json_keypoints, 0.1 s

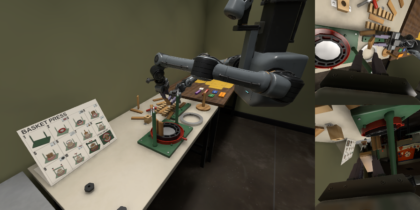R 512 -201 151, 43 87 -23, -90 44 1, 29. L 543 -99 256, -22 -46 -86, -44 -74 51, 30. Base. Camera 516 904 664, 7 -90 -44, -100 -7 -2
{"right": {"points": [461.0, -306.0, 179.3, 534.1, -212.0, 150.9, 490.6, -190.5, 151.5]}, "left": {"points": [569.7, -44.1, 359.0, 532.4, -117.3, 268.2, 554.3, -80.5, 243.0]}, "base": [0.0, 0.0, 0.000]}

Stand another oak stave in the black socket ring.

{"right": {"points": [449.8, -314.6, 179.6, 509.6, -211.2, 164.8, 491.5, -202.7, 164.9]}, "left": {"points": [566.0, -59.6, 363.9, 527.3, -140.5, 280.4, 545.1, -104.1, 251.7]}, "base": [0.0, -0.1, 0.000]}
